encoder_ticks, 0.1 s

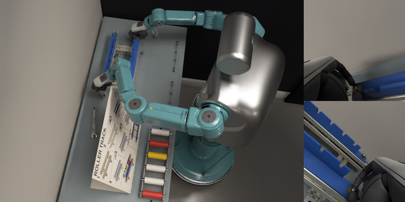R joints 46 31 -43 83 35 -62 20, 595 -215 857, 0 0 -100, 97 23 0, 2, tips 18 34 106, 19 58 107, 7 43 66. L joints 78 13 -94 63 41 -83 106, 612 147 860, 0 -1 -100, -69 -72 1, 8, tips 18 -30 106, 18 -63 107, 7 -43 74. Torso joints 328. Base. Camera 110 751 2365, 15 -39 -91, -90 -43 4
2575,2406,1562,2997,2450,1344,2276,2,18,34,106,19,58,107,7,43,66,2937,2193,983,2766,2512,1101,3252,8,18,-30,106,18,-63,107,7,-43,74,328,0,0,2048

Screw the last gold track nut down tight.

2573,2403,1560,2992,2449,1347,2275,0,19,40,103,20,52,104,7,43,64,2938,2187,980,2759,2510,1101,3249,8,18,-30,106,17,-63,107,7,-43,74,328,0,0,2048
